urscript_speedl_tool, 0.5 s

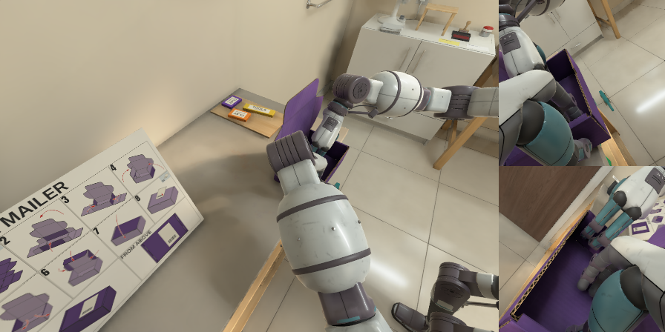R 236 590 578, -15 99 6, -58 -4 -82, 55, tips 22 20 153, 30 95 154, 6 96 154. L 182 571 434, 1 100 0, -60 1 -80, 4, tips 22 -49 150, 29 -73 152, 6 -74 152. Base. Camera 1416, 2 74 68, 100 -2 0

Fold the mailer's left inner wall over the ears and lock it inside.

speedl(in_tool([0.000, 0.000, 0.000, 0.00, 0.00, 0.00]), a=5) # right
rq_move(169) # right
set_thumb([0.000, 0.003, 0.000]) # right
set_index([0.000, 0.000, 0.000]) # right
set_middle([0.000, 0.000, 0.000]) # right
speedl(in_tool([-0.001, 0.001, 0.000, 0.00, 0.00, 0.00]), a=5) # left
rq_move(255) # left
set_thumb([0.000, -0.009, -0.003]) # left
set_index([0.001, 0.007, 0.000]) # left
set_middle([0.001, 0.007, 0.000]) # left
set_base([0.000, 0.000, 0.000])
